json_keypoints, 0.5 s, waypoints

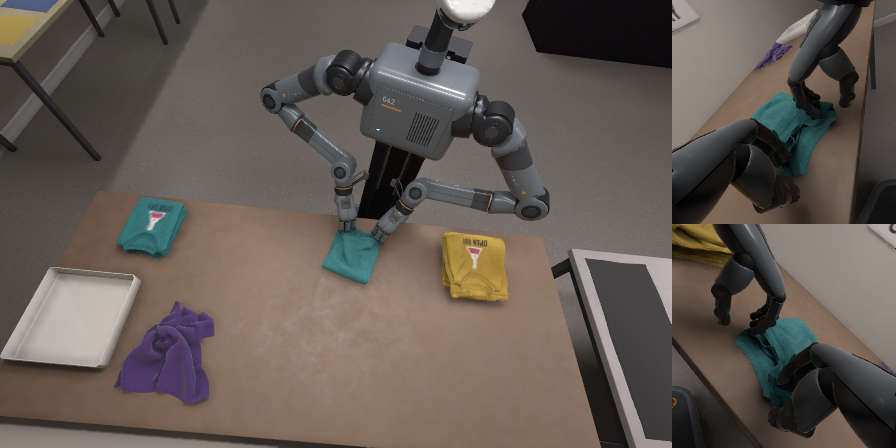R 273 -82 38, -4 -1 -100, 85 53 -4, 33, tips 17 22 123, 26 72 125, 6 72 125, -15 72 121. L 260 52 44, -5 -3 -100, -93 36 3, 33, tips 17 -22 124, 26 -71 125, 6 -72 125, -15 -72 121. Base. Camera 877 40 1085, -48 -13 -87, -39 92 7
{"right": {"points": [277.7, -81.3, 158.2, 250.2, -96.1, 39.3, 295.0, -68.1, 37.2], "thumb": [16.9, 22.3, 123.5], "index": [25.8, 71.6, 124.7], "middle": [5.6, 71.7, 124.6], "ring": [-14.8, 71.8, 121.0]}, "left": {"points": [265.1, 55.2, 164.3, 234.8, 61.2, 45.3, 284.2, 42.1, 43.6], "thumb": [16.7, -22.2, 123.8], "index": [25.8, -71.4, 124.8], "middle": [5.6, -72.0, 124.7], "ring": [-14.8, -71.8, 120.7]}, "base": [0.0, 0.0, 0.000]}

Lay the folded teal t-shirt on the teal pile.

{"right": {"points": [262.0, -80.9, 161.8, 227.4, -97.2, 44.6, 275.1, -67.4, 39.9], "thumb": [16.9, 20.3, 123.5], "index": [25.5, 72.1, 124.7], "middle": [5.6, 73.6, 124.7], "ring": [-14.9, 73.4, 121.0]}, "left": {"points": [250.7, 54.3, 168.2, 212.8, 60.9, 51.0, 265.7, 40.3, 46.6], "thumb": [16.7, -20.2, 123.8], "index": [25.8, -73.4, 124.8], "middle": [5.6, -72.8, 124.7], "ring": [-14.7, -73.0, 120.6]}}
